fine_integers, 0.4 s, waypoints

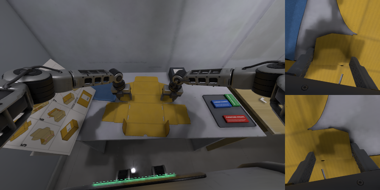R 493 -214 24, 9 8 -99, -13 -99 -9, 71. L 530 76 23, 7 -10 -99, -12 -99 9, 71. Base. Head -5 50. Camera 116 -7 545, 63 -6 -77, -9 -100 0
49291,-21368,2358,-30433,1996,-1356,7149,53004,7568,2348,30357,-1853,1124,7142,0,0,0,-918,8799

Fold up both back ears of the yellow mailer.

49781,-17475,6043,-29765,1839,-1413,7025,52476,3693,5892,29615,-1944,1094,7025,0,-1,0,-909,8778
